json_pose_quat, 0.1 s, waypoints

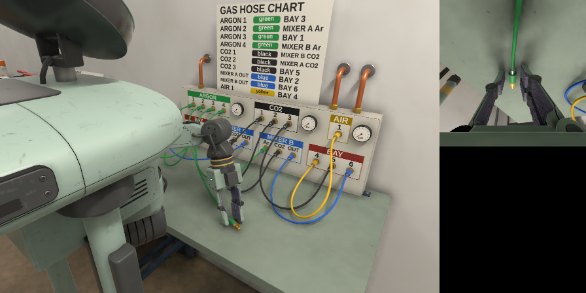R 484 -73 24, -12 -29 -95, 92 -38 0, 30. Base. Camera -30 -421 519, 73 55 -41, 60 -80 -1
{"arm": {"position": [0.484, -0.073, 0.024], "rotation": [0.090, 0.821, 0.549, -0.132], "gripper": 0.030}, "base": [0.000, 0.000, 0.000]}

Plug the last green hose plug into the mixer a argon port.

{"arm": {"position": [0.484, -0.074, 0.023], "rotation": [0.089, 0.820, 0.549, -0.132], "gripper": 0.000}}
